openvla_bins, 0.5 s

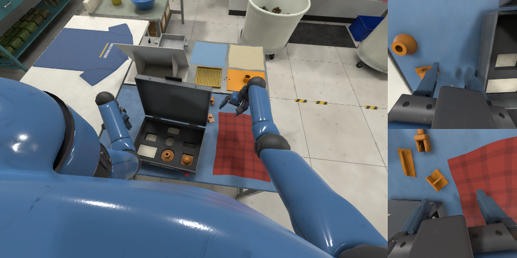R 196 -107 904, -33 37 87, 92 34 20, 94. L -387 -23 919, 1 47 88, 89 40 -22, 53. Base. Camera 888, 0 -46 -89

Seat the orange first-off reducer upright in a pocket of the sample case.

128 128 128 128 128 128 255 59 88 149 128 128 129 145 128 128 128
